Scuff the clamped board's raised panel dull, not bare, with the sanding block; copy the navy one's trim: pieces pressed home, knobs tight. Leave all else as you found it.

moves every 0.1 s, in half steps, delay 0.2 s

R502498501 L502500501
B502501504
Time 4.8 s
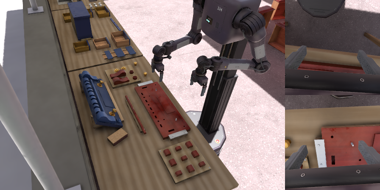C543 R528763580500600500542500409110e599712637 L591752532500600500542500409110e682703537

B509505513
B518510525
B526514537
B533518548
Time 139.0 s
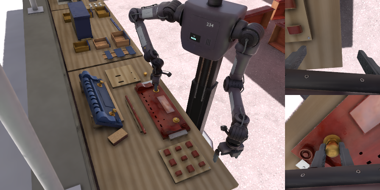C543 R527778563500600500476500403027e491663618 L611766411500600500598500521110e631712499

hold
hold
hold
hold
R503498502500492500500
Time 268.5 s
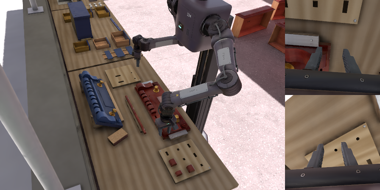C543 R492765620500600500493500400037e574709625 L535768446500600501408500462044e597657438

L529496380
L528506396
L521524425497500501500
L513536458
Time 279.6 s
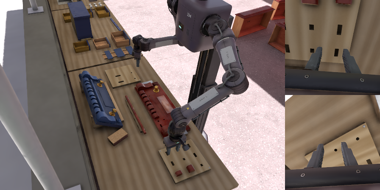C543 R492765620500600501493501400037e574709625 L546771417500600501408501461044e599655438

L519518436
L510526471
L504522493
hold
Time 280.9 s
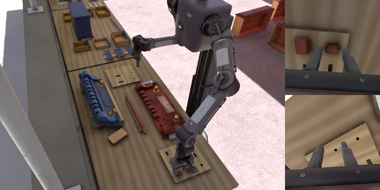C543 R492765620500600501493501400037e574708625 L550777398500600500408500462044e592660439

hold
hold
L502506504
L502516504
L502520504
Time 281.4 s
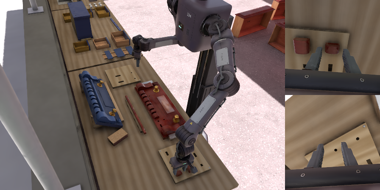C543 R492765620500600501493501400037e574708625 L550777398500600500408500462044e592660439

L501520503
L501516503
L499512504
hold
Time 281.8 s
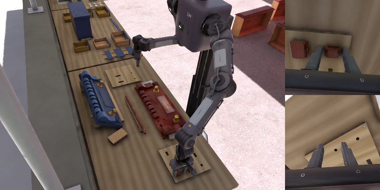C543 R492765620500600501493501400037e574708625 L550782399500600500408500462044e589664441

hold
hold
hold
L502498501500500500460
L502498501500500500460
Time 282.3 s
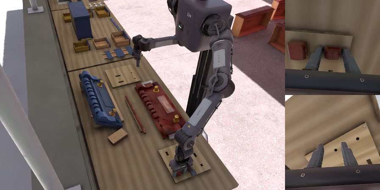C543 R492765620500600501493501400037e574708625 L550783399500600500408500462044e589664441

L502498504500500500460
L502496504500500500460
hold
hold
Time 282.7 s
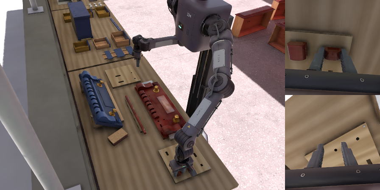C543 R492765620500600501493501400037e574708625 L550783399500600500408500462033e588664441

L501496503
L501480503
L499464509
L495456533
L489456560
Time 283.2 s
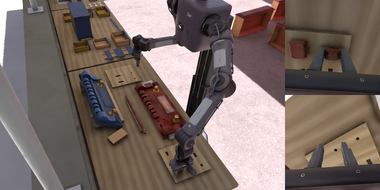C543 R492765620500600501493501400037e574708625 L550779399500600500408500462033e591662440

L479464592
L471474615
L470480624
L469482626
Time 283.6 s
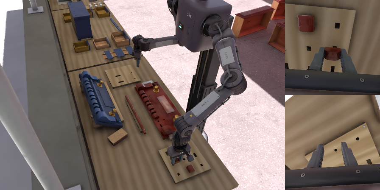C543 R493765620500600501493501400037e574708625 L546772417500600500408500462033e600655438

L470482624e488500499
L473482624e478504500
L470482624
L472482625
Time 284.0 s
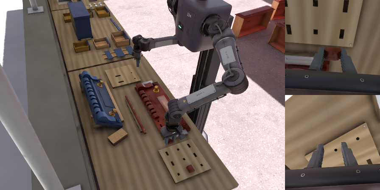C543 R492765620500600501493501400037e574708625 L539768445500600500408500462033e599655438

L472482625
L471484623
L473496616
L476514604e436536524
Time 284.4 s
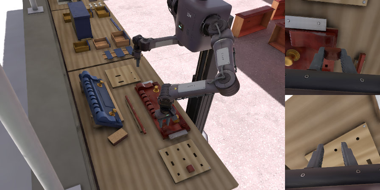C543 R492765620500600501493501400037e574708625 L532764472500600500408500462033e589661440

L484540571
L492558538
L499554516
L502538504
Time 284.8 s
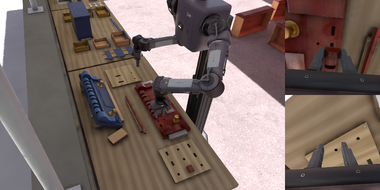C543 R492765620500600500493500400037e574708625 L528773488501600500408500462033e578670446

L501520498
hold
hold
hold
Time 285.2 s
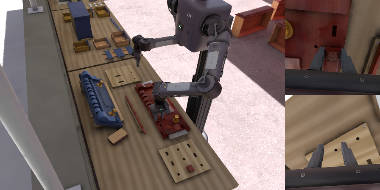C543 R492765620500600500493500400037e574708625 L528778489500600500408500462033e578672447

L502498501
hold
L503498499
hold
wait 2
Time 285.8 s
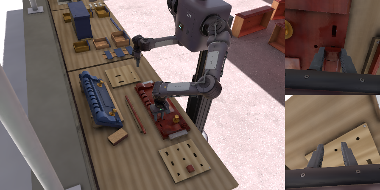C543 R492765620500600500493500400037e574708625 L528778489500600500408500462033e578672447

L501510498500498500500
L502520497
L503518499
L503514499
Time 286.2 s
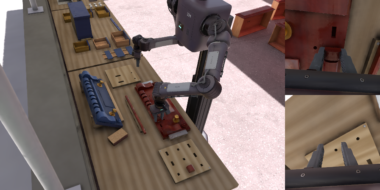C543 R492765620500600500493500400037e574708625 L528780488500600500408500461033e578673448

L503516499500500500500
hold
hold
hold
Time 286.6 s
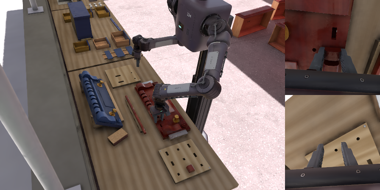C543 R492765620500600500493500400037e574708625 L528782488500600500408500462033e578674448

L502506501
L502510501
L502514501
L502516501
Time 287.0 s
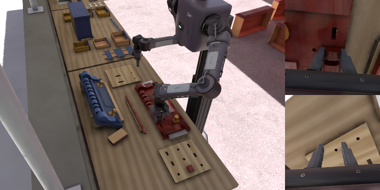C543 R493765620500600500493500400037e574708625 L528782489500600500408500461033e577674448

hold
hold
L503510499
L503504499
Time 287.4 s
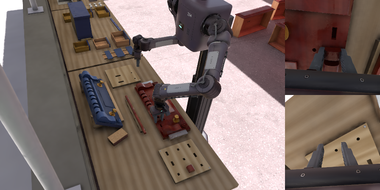C543 R493765620500600500493500400037e574708625 L528782489500600500408500462033e577674448

L503500499
L503496499
L502494501
hold
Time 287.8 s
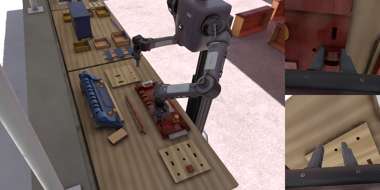C543 R492765620500600500493500400037e574709625 L528782489500600500408500461033e578674448

hold
L502494501500500500511
hold
hold
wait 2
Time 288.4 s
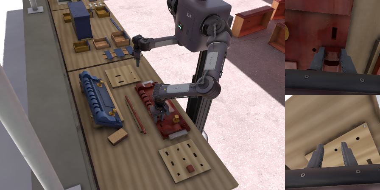C543 R492765620500600500493500400037e574708625 L528782489500600500408500461033e578674448

hold
L502490501
L501472498
L506456487
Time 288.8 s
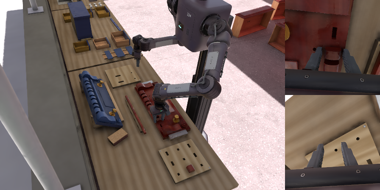C543 R492765620500600500493500400037e574708625 L528780489500600500408500462044e578673448

L518446469
L533454440
L546478406e564452468
L555496385e571450473
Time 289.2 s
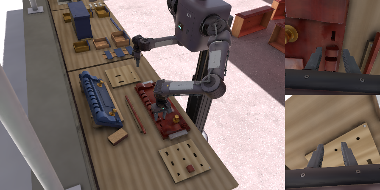C543 R492765620500600500493500400037e574708625 L531770481500600500408500461044e585666443

L558502380e571454480
L558502380e564458487
L557502382
L557500382
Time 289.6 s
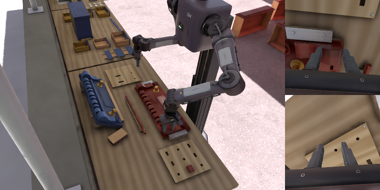C543 R492765620500600501493501400037e574708625 L544770454500600500408500461044e601656438

L559500383
L557500382
L557502382
L554504390
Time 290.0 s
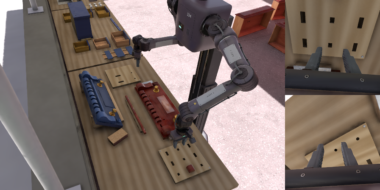C543 R492765620500600500493501400037e574708625 L556771427500600500408500461044e610650438

L546510406
L532518435
L516526472
L506522494
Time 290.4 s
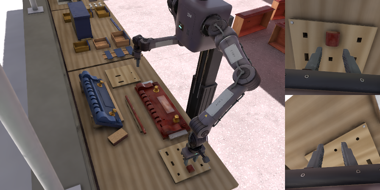C543 R492765620500600501493501400037e574708625 L566773406500600501408500461044e609651438

hold
L501500503
hold
hold
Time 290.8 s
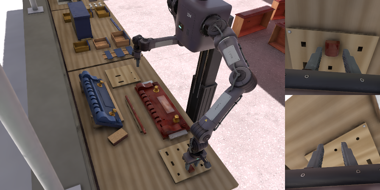C543 R492765620500600500493500400037e574708625 L567777405500600500408500461044e608653438

hold
hold
L499496504
hold
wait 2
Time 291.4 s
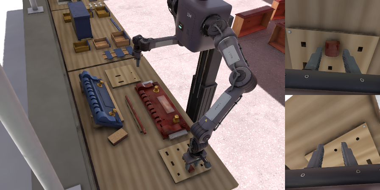C543 R492765620500600501493501400037e574708625 L567777405500600500408500461044e608653438

L502508504
L502516504
L502520504
L501522503
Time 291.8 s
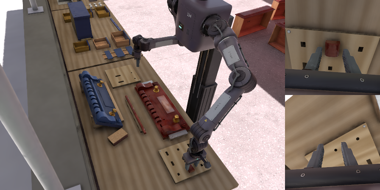C543 R492765620500600501493501400037e574708625 L567779405500600500408500461044e607655438

L501518503
L501512503
hold
hold
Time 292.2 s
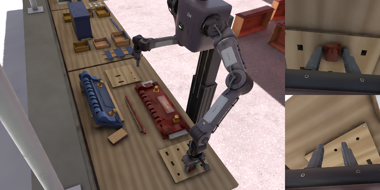C543 R492765620500600501493501400037e574708625 L567783405500600500408500461044e605657439

hold
L501498503499500502460
L501498503500500500460
L501498503500500500460
L501498503
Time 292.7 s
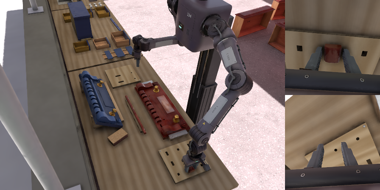C543 R492765620500600501493501400037e574708625 L567783405500600500408500461044e605658439

L503498502500500500466
hold
L501488503
L501470503
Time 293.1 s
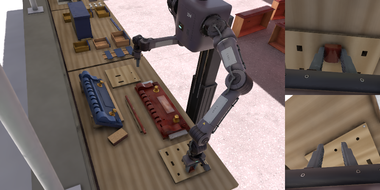C543 R492765620500600501493501400037e574708625 L567783405500600500408500461033e605658439

L493456517
L481452547
L466458576
L452468600
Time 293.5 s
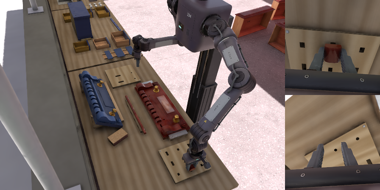C543 R492765620500600501493501400037e574708625 L566777408500600500408500461033e609652438

L445476615e488494497
L445480619
L445480619
L447480619
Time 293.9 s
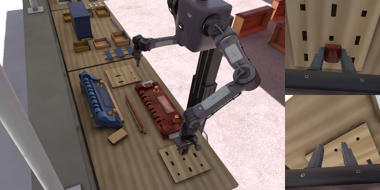C543 R492765620500600500493501400037e574708625 L555770430500600500408500461033e609650437

L447478619
L447478619
L447486616
L448500610
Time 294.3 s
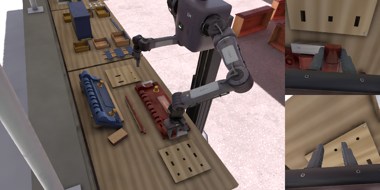C543 R492765620500600501493501400037e574708625 L543766457500600500408500461033e600656438

L458522588e430540518
L476548554
L489558527
L501550510
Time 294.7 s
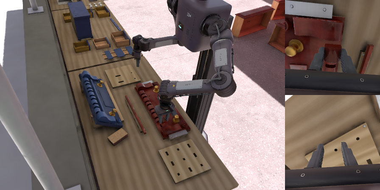C543 R492765620500600500493500400037e574709625 L532768478500600500408500461033e586665442

L503530502
L503510499
hold
hold
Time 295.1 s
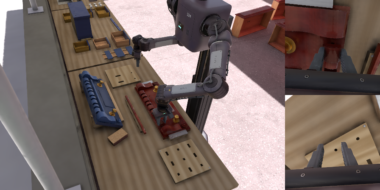C543 R492765620500600500493501400037e574708625 L531778479500600500408500461033e584669444

L500510500
L500520500499502502500
L502518501
L502514501500500500500
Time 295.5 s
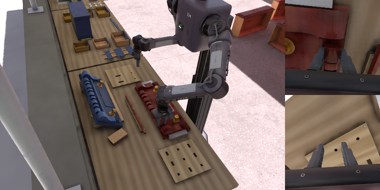C543 R492765620500600500493500400037e574708625 L531780479500600500408500462033e584669444

hold
hold
L502500501
hold
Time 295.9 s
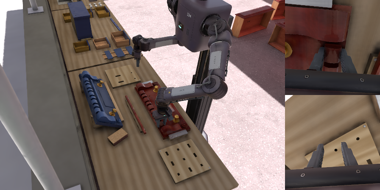C543 R492765620500600500493500400037e574709625 L531782479500600500407500462033e583670445

hold
L501504503
L501510503
L501514503
L501516503
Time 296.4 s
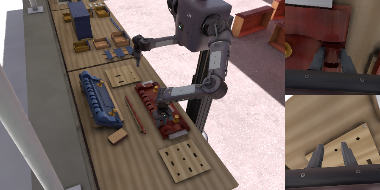C543 R492765620500600500493500400037e574708625 L531782479500600500408500462033e583670445

hold
hold
L501508503
L501502503
L501498503
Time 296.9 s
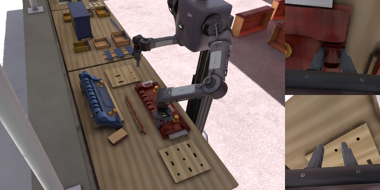C543 R492765620500600500494500400037e574709625 L531782479500600500408500462033e583671445

L501494503
hold
hold
L501492503500500500510
